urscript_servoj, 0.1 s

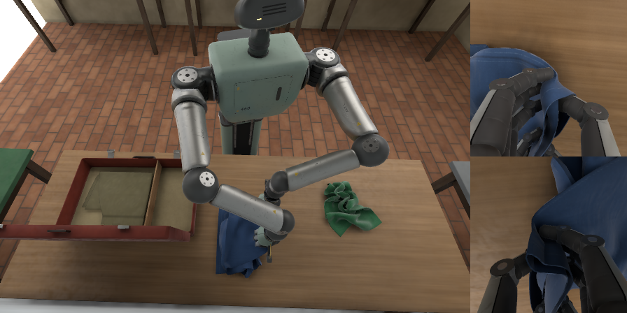R joints 87 8 -118 78 -65 5 -94, 525 -53 62, -6 -5 -100, -25 -97 6, 2, tips 0 -2 139, 23 -2 141, 0 17 147, -23 6 144. L joints 88 8 -118 104 -59 -12 80, 405 -17 66, 3 -7 -100, 26 97 -6, 2, tips 0 5 141, 23 -3 143, 0 -14 146, -23 -5 144. Torso joints 821. Base. Camera 701 -230 1100, -50 12 -86, 23 97 1
servoj([1.5263, 0.1410, -2.0600, 1.3623, -1.1404, 0.0930, -1.6455]) # right
rq_move(252) # right
set_thumb([0.000, -0.002, 0.139]) # right
set_index([0.023, -0.002, 0.141]) # right
set_middle([0.000, 0.017, 0.147]) # right
set_ring([-0.023, 0.006, 0.144]) # right
servoj([1.5283, 0.1327, -2.0559, 1.8210, -1.0356, -0.2017, 1.3912]) # left
rq_move(251) # left
set_thumb([0.000, 0.005, 0.141]) # left
set_index([0.023, -0.003, 0.143]) # left
set_middle([0.000, -0.014, 0.146]) # left
set_ring([-0.023, -0.005, 0.144]) # left
set_torso([0.821])
set_base([0.000, 0.000, 0.0000])

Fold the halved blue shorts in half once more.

servoj([1.5726, 0.1730, -2.0286, 1.4212, -1.1715, 0.1062, -1.6185]) # right
rq_move(255) # right
set_thumb([0.000, 0.017, 0.128]) # right
set_index([0.023, -0.003, 0.140]) # right
set_middle([0.000, -0.006, 0.138]) # right
set_ring([-0.023, -0.005, 0.139]) # right
servoj([1.5714, 0.1307, -2.0157, 1.8579, -1.0919, -0.1597, 1.4360]) # left
rq_move(255) # left
set_thumb([0.000, -0.017, 0.127]) # left
set_index([0.023, 0.004, 0.139]) # left
set_middle([0.000, 0.006, 0.138]) # left
set_ring([-0.023, 0.006, 0.139]) # left
set_base([0.000, 0.000, 0.0003])
